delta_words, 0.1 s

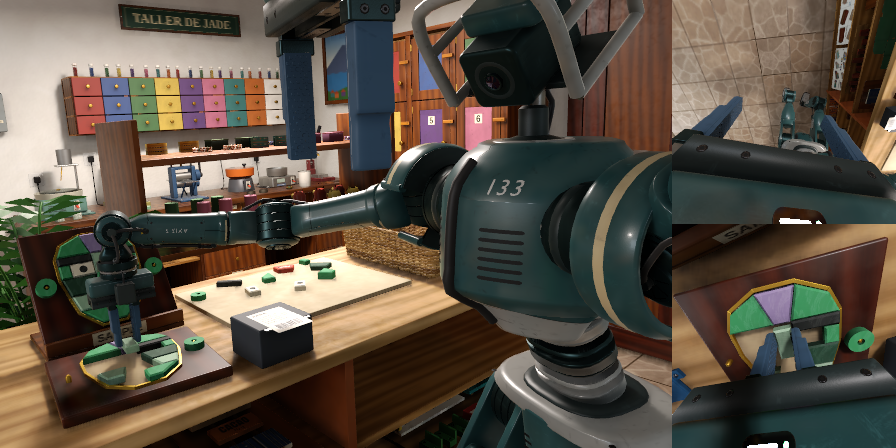R -412 380 948, 0 100 0, 83 0 56, 22. L -4 15 341, 0 100 0, -36 0 93, 110. Base. Camera 438, -1 19 98, 100 5 0

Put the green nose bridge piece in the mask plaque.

R down 2 close 22 L right 0 B500500500
